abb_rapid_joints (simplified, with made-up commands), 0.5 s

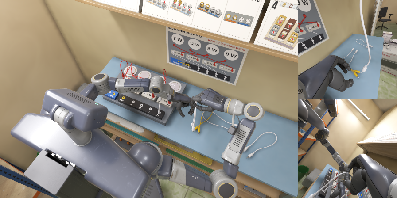R joints 72 77 -51 78 148 -101 -58, 392 -276 355, 0 65 -76, 0 76 65, 0, tips 18 39 106, 19 51 108, 6 45 63, -11 43 56, -22 42 51. L joints -1 74 -77 72 76 -51 36, 463 -222 125, -33 -37 -87, -74 67 0, 24, tips 15 -27 124, 24 -66 125, 6 -66 125, -10 -40 66, -21 -39 60. Torso joints 526. Base. Camera -112 -419 1202, 44 33 -83, 47 -88 -9
T_ROB_R: MoveAbsJ [71.6,77.5,-51.4,78.1,148.3,-101.2,-58.1], v10, fine, tool0;
T_ROB_R: g_MoveTo 0.0;
T_ROB_R: Set_thumb [18.2,38.9,106.1];
T_ROB_R: Set_index [19.3,50.5,107.8];
T_ROB_R: Set_middle [6.2,45.4,63.0];
T_ROB_R: Set_ring [-10.5,43.1,55.8];
T_ROB_R: Set_little [-22.1,42.1,50.8];
T_ROB_L: MoveAbsJ [-0.6,73.9,-77.4,71.8,76.2,-50.6,35.8], v10, fine, tool0;
T_ROB_L: g_MoveTo 24.2;
T_ROB_L: Set_thumb [14.8,-27.0,124.5];
T_ROB_L: Set_index [23.8,-66.2,125.5];
T_ROB_L: Set_middle [6.0,-66.2,125.0];
T_ROB_L: Set_ring [-9.7,-40.4,66.1];
T_ROB_L: Set_little [-21.2,-39.5,59.7];
Set_torso [525.8];
Set_base [0.0,0.0,0.0];

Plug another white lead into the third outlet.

T_ROB_R: g_MoveTo 0.4;
T_ROB_R: Set_thumb [18.9,46.3,102.4];
T_ROB_R: Set_index [21.1,43.4,103.2];
T_ROB_R: Set_middle [6.2,45.5,63.0];
T_ROB_R: Set_ring [-10.7,43.3,55.5];
T_ROB_R: Set_little [-21.7,42.1,50.7];
T_ROB_L: MoveAbsJ [-5.7,77.1,-80.5,74.5,65.2,-51.0,45.6], v80, fine, tool0;
T_ROB_L: g_MoveTo 24.6;
T_ROB_L: Set_thumb [14.7,-26.9,124.5];
T_ROB_L: Set_little [-20.8,-39.7,58.9];
